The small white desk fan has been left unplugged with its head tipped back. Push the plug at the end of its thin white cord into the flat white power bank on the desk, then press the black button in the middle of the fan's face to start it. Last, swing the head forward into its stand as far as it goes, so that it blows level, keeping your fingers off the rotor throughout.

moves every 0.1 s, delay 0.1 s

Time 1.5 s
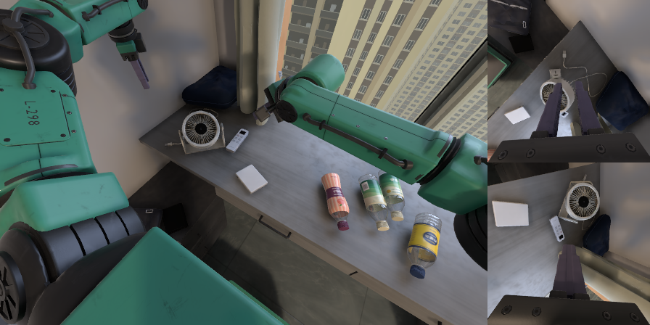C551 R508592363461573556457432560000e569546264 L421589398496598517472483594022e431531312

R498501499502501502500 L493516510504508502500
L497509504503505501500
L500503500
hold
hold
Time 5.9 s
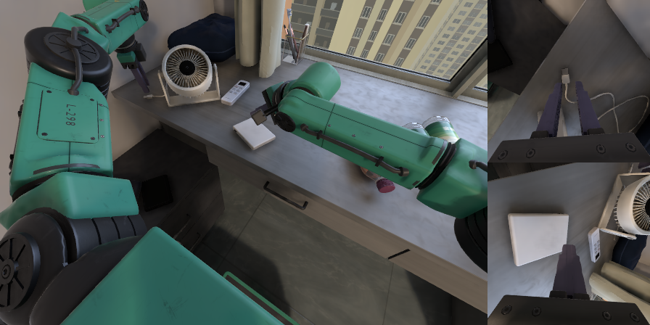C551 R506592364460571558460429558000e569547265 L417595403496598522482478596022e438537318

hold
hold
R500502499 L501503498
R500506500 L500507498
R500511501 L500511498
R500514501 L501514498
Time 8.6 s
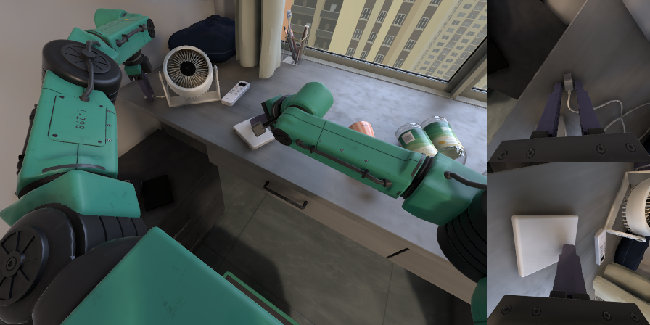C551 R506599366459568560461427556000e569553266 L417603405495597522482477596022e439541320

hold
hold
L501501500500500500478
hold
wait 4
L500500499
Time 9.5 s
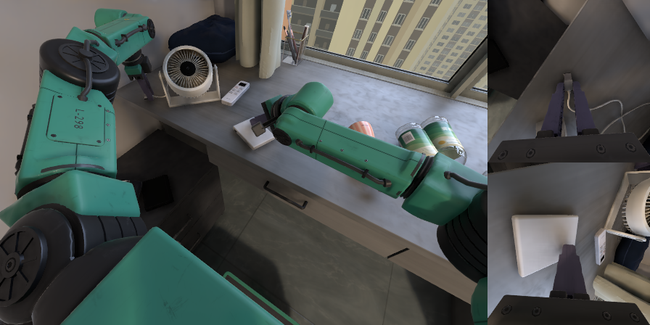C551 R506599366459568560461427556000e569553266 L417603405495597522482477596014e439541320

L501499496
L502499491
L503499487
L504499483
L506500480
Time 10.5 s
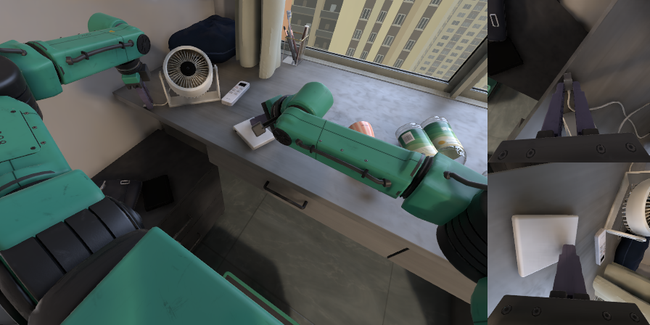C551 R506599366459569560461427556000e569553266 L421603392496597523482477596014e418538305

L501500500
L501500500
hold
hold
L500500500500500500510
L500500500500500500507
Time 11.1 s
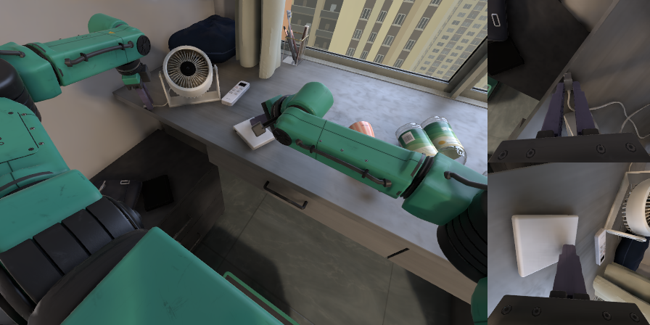C551 R506599366459569560461427556000e569553266 L421603392496597522482477596014e417538305

hold
hold
L500500500499500500500
L498501500496499500500
L499502500492499499500
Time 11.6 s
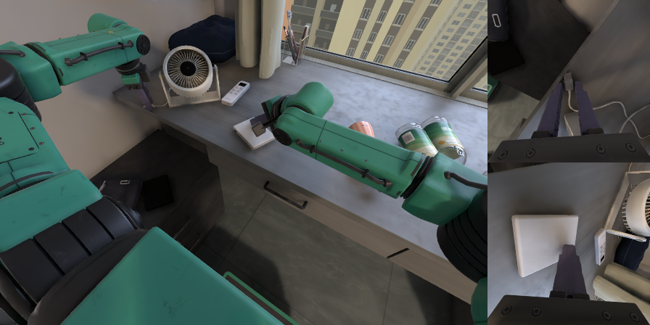C551 R506599366459569560461427556000e569553266 L421603391496598521482478596021e417538305

L500502501488500498500
L502502502487501497500
L505503501490501497500
L503504500495500499500
L500502500498500500500
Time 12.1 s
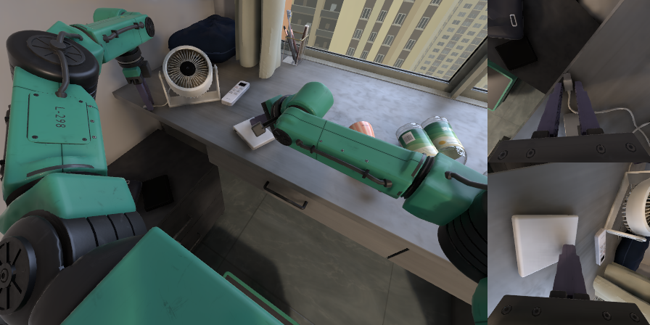C551 R506599366459569560461427556000e569553266 L421604392500600502482498598021e434538317

hold
hold
hold
L500500500500500500479
hold
hold
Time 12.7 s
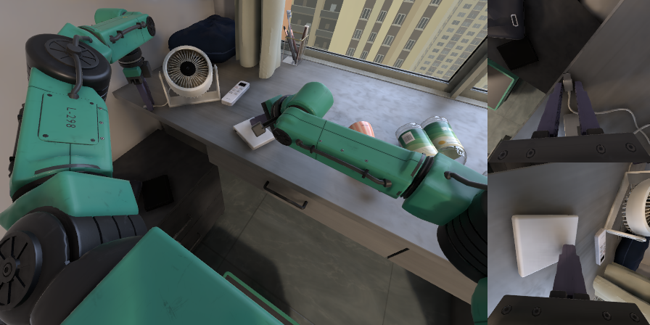C551 R506599366459569560461427556000e569553266 L421604392500600502482498598016e437539319

hold
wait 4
L501502500
hold
hold
R501514498 L501498500
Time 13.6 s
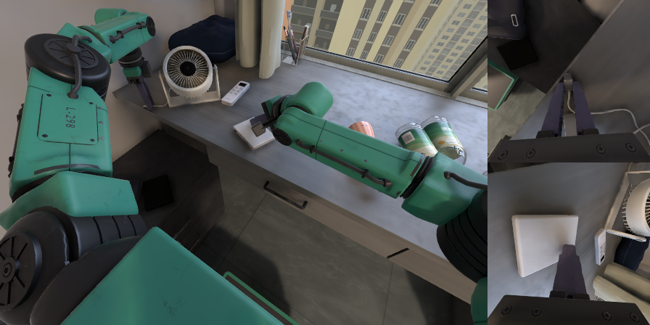C551 R506599366459569560461427556000e569553266 L421604392500600502482498598014e437539319

L501494499500501500500
R501515498 L502489497500505500500
L504484494500511500500
L507481490499518500500
L510480486499525500500e481485484
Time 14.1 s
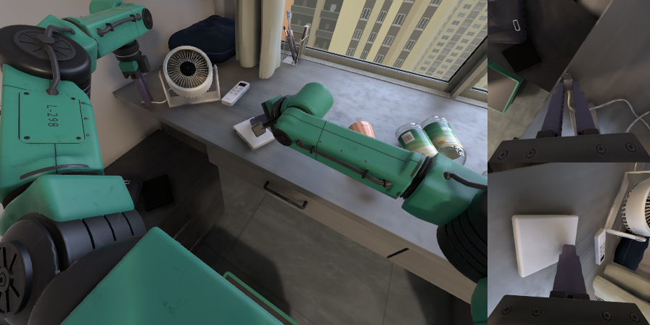C551 R506599367459568560461427556000e569553266 L422599390500600502494498600014e433536316

L511481483499530500500
R501515498497501498500 L512482481499533499500
L512482480499534499500
L513482480498535499500
L514483481498535500500
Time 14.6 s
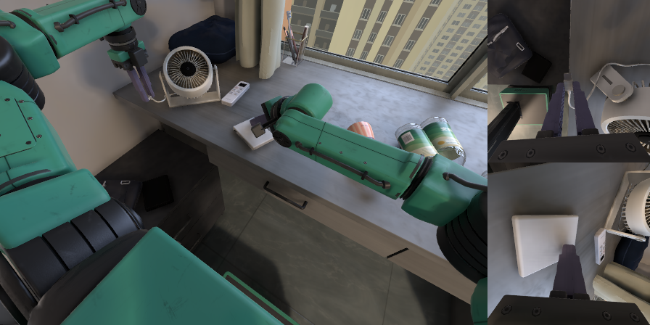C551 R506600367459568561461427556000e569553267 L428588380502600501551498586014e421532307

L515485482498534500500
L518489484499534500500
L522493486499535500500
L525497488498535500500
L527499490498534499500
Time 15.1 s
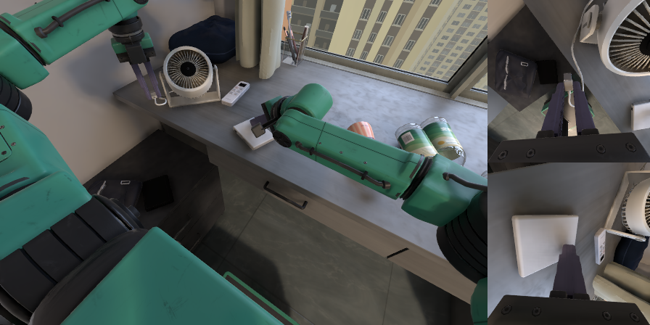C551 R506600367459568561461427556000e569553267 L438581371501600499593500537014e416535303

L528500491498534500500
L529501491499534500500
L531502490499534499500
L534503490499534499500
L538505489499534500500
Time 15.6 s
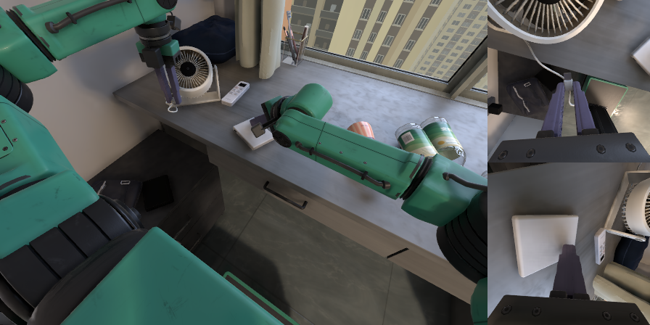C551 R506600367459568561461427556000e569553267 L454582366499600497596500473014e418532304

L542508488499534500500
L543513487499531500500
L540518486498527500500
L531525485497521501500
L521531486497513502500
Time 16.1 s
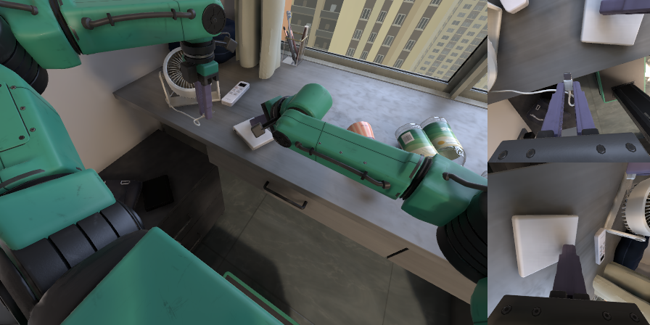C551 R506600367459568561461427556000e569553267 L475589358494600496566501425014e426526308

L514532490496505503500
L509529494496500504500
L510521499498499503500
L512512503499499502500
L512506506499499501500
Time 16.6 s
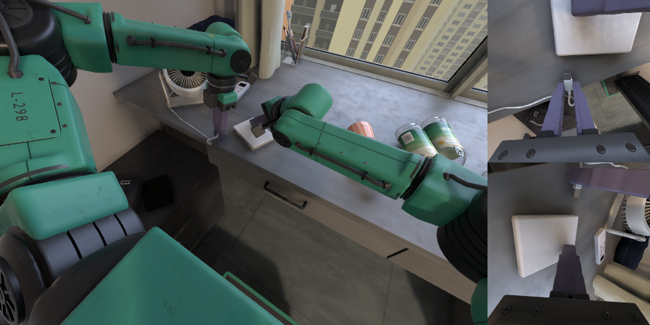C551 R506600366459568561461427556000e569553266 L483603354487599490560500420014e434525313

L511503507
L508501505
L505500504
hold
hold
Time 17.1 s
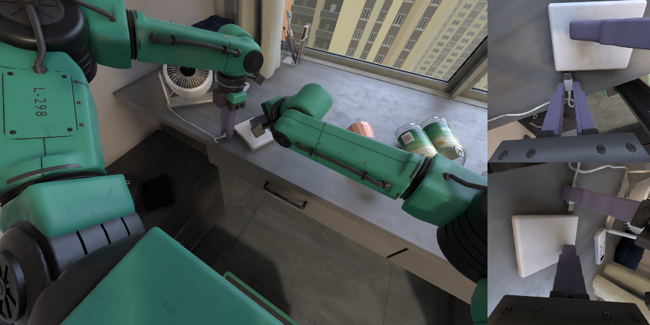C551 R506600367459568561461427556000e569553266 L487604356487599490561500420014e441524315

hold
hold
hold
L500500502
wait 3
L503501502
L505500503
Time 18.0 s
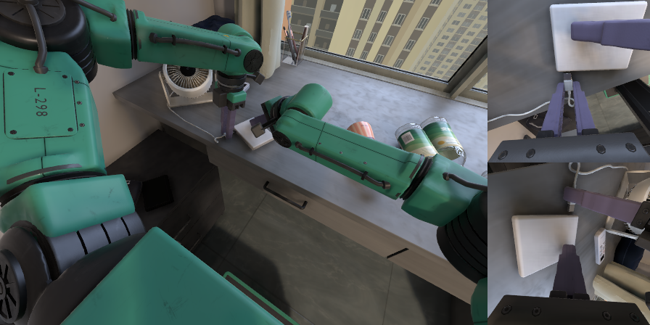C551 R506600367459568561461427556000e569553266 L487604357487599490561500421014e441524315

L505500503
L504500502
L503500502501500500500
L503499501
L504498500
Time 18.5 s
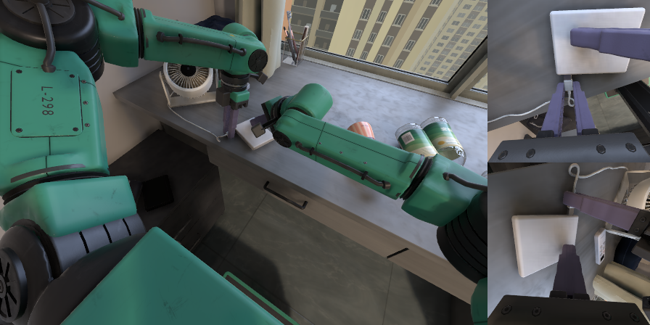C551 R507600367459568561461427556000e569553267 L488603357486599490561501421014e444524316

L504498500
L503498499
hold
L503499500502502496500
L503501502503504494500
L503502503504504493500
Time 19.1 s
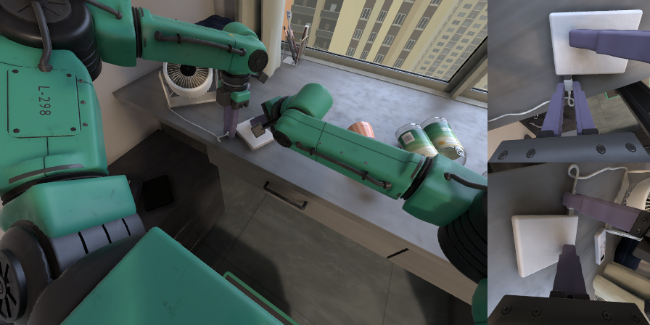C551 R506600366459568561461427556000e569553266 L489603357487599492561501420014e442524315

L504503504504504493500
L503502503503502495500
hold
hold
R500515498 L504501503500500499500
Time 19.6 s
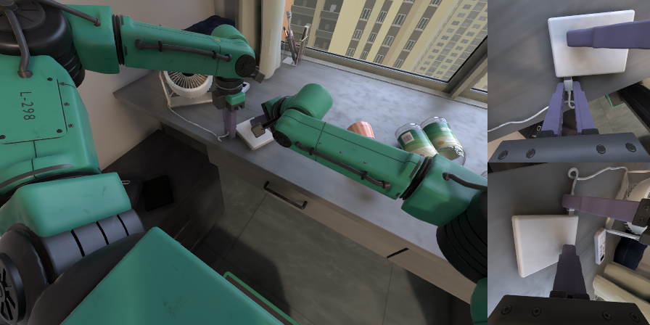C551 R506600367459568561461427556000e569553267 L489604358496600498557501418014e436526314

R499515497 L506501504
R498515496 L508501506501501498500
R496515495 L510501507502501497500
R495515495 L510501507
R494515494 L509501506502500498500
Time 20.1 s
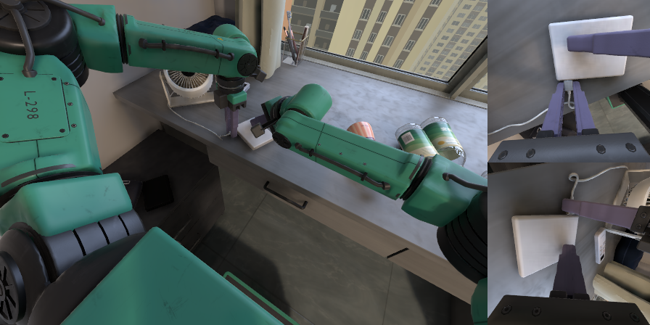C551 R507600367460568561461427556000e569553267 L491604359497600498556500417014e438526315

L510501507502500497500
L509501506
R494515495 L507501504502500498500
R496515496 L504500503501500499500
R497515497 L501500501500500499500
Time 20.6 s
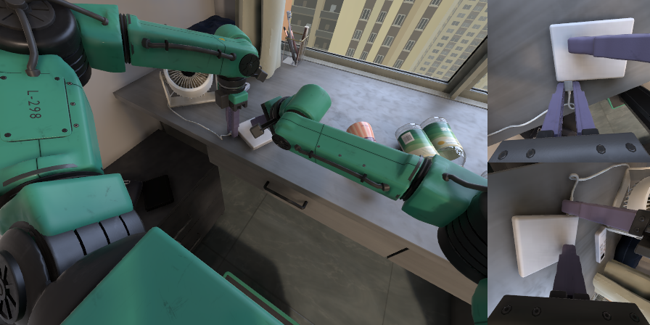C551 R507600367461568562461427556000e569553267 L491604360496600498556501417014e439525315

R499515498 L499500499500500499500
L499500499500500500500
R500515498
L499500499499500500500
hold
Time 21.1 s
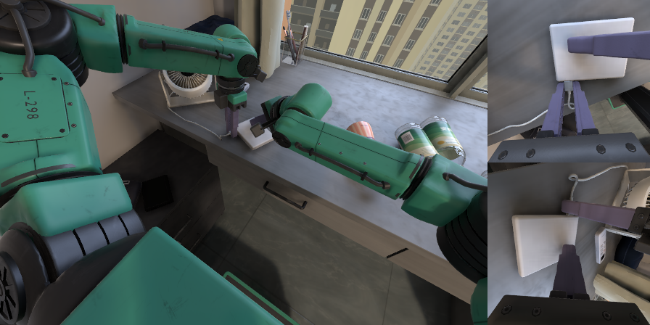C551 R506600366460568561462427556000e568553266 L490604359496600499556501417014e437525314

L500500500500500500500
hold
hold
hold
R499515498 L500500501
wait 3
L500500501500500500510
hold
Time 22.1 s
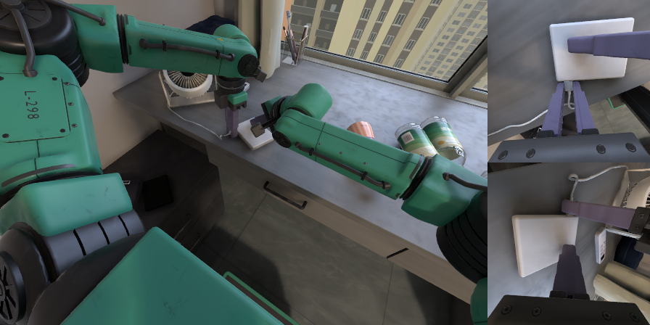C551 R506600367460568561462427556000e568553266 L491604359496600498556501417014e437526315

hold
hold
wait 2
R499512498 L499497500
R500508498497499499500 L498491500500498499500
R501500497499500499500 L496483503501494498500
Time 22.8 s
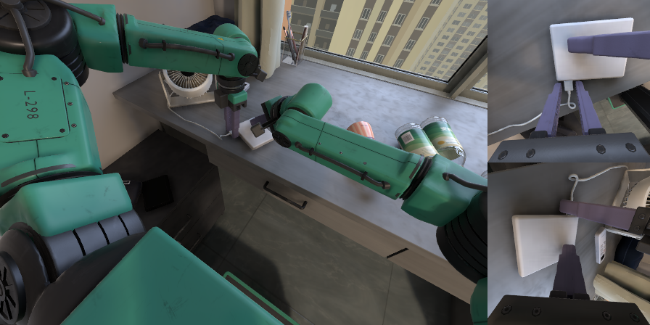C551 R506600366460568561462427557000e568553266 L490603359496600499556501417024e437525314

R502490495 L494475506503490497500
R506476489 L491467510506484495500
R511465482 L488462513509478493500
R515461475496500497500e517476489 L485460516510475493500
R519463470492500495500e514470488 L482462519511473493500
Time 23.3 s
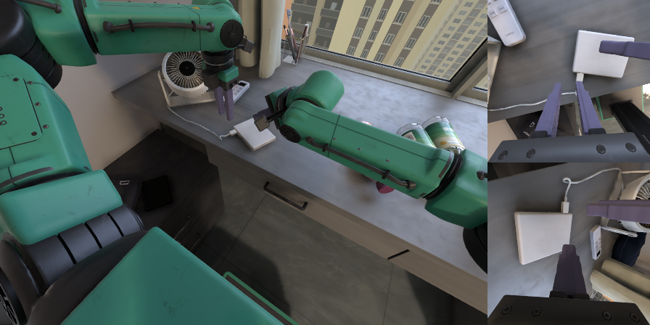C551 R509591361461569560461428557000e574549262 L486589363504600507575502434024e429524308

R520469468489500493500 L478466523512472494500
R519475470488500492500 L475469525512472495500
R514481476489499494500 L473473527513473496500
R509488483492499496500 L472478527513474498500
R505494491 L472484527513475499500
